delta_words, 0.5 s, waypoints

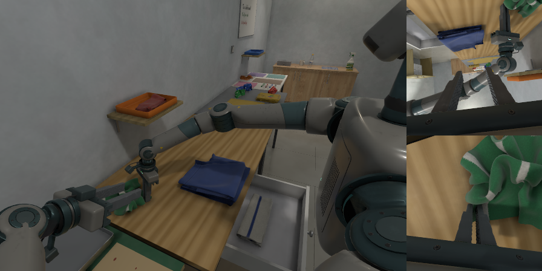R -267 713 710, -14 99 -5, -61 -4 79, 8. L -213 414 441, 39 42 82, -90 0 43, 49. Base. Camera 1479, 0 48 88, 100 1 0

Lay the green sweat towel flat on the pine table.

R right 7 up 36 near 4 tipaway 3 ccw 1 tipleft 2 close 2 L right 0 B500500500
